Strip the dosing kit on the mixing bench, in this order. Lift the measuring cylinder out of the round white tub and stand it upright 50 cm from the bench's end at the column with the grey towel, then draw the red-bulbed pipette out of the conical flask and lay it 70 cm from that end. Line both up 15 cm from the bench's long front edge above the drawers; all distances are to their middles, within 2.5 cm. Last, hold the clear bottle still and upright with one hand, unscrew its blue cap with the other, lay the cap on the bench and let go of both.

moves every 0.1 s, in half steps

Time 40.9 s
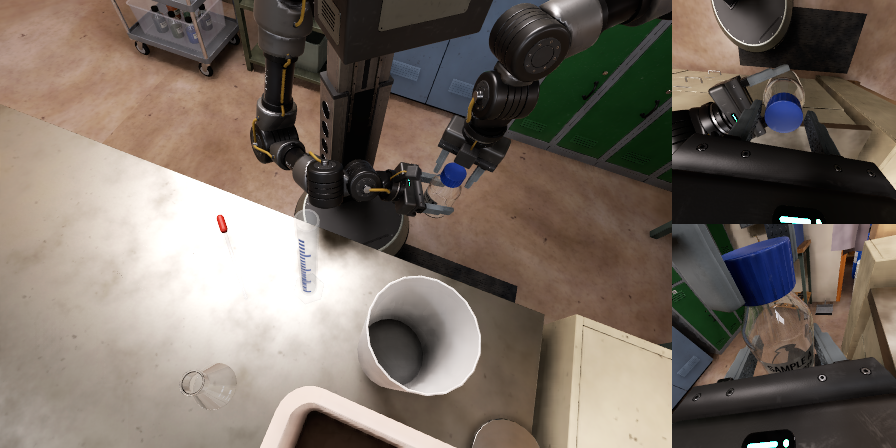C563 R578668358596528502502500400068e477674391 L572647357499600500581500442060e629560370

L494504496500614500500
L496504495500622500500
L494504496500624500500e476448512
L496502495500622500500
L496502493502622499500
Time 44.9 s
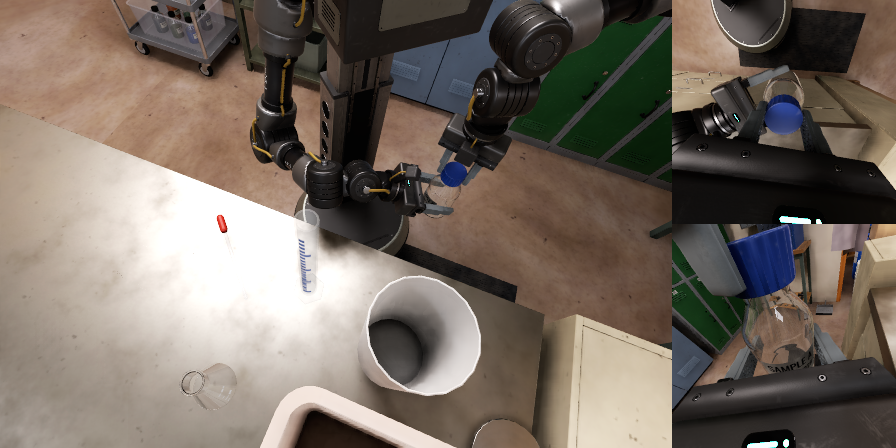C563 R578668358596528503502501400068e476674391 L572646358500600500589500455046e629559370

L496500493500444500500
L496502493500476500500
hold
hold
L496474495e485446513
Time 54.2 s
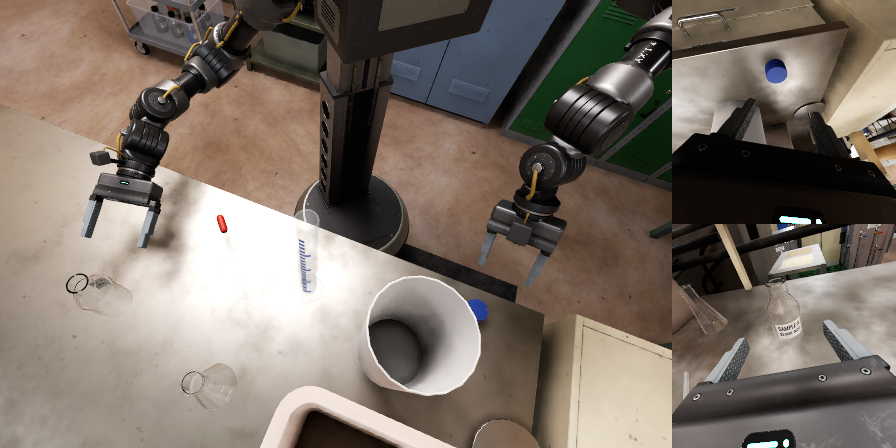C563 R401664322483527405401500517104e438655439 L592653307495584446576468443076e642573372

done
